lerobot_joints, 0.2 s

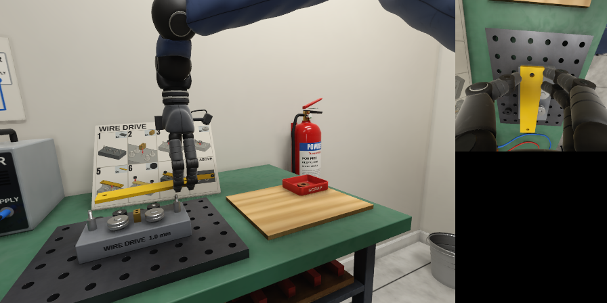R joints -7 132 4 110 -67 37 3, 594 -601 114, 2 1 -100, -49 87 -1, 38, tips 0 -30 176, 15 31 178, -15 31 178. Torso joints 479. Base. Camera 408 -115 266, 14 -97 -18, -99 -13 -6
{"j1.pos": -6.5, "j2.pos": 132.4, "j3.pos": 3.6, "j4.pos": 110.0, "j5.pos": -66.8, "j6.pos": 36.6, "j7.pos": 2.8, "grip.pos": 25, "thumb_x.pos": 0.0, "thumb_y.pos": -29.6, "thumb_z.pos": 175.9, "index_x.pos": 15.2, "index_y.pos": 30.5, "index_z.pos": 177.8, "middle_x.pos": -15.2, "middle_y.pos": 30.5, "middle_z.pos": 177.8, "t1.pos": 479.3, "forward.pos": 0.0, "left.pos": 0.0, "turn_left.pos": 0.0}

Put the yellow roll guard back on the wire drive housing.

{"j1.pos": -8.2, "j2.pos": 132.3, "j3.pos": 6.2, "j4.pos": 110.8, "j5.pos": -65.5, "j6.pos": 36.6, "j7.pos": 6.1, "grip.pos": 15, "thumb_x.pos": 0.0, "thumb_y.pos": -3.3, "thumb_z.pos": 166.2, "index_x.pos": 15.2, "index_y.pos": 8.8, "index_z.pos": 171.0, "middle_x.pos": -15.2, "middle_y.pos": 8.7, "middle_z.pos": 170.9, "t1.pos": 479.3, "forward.pos": 0.0, "left.pos": 0.0, "turn_left.pos": 0.0}
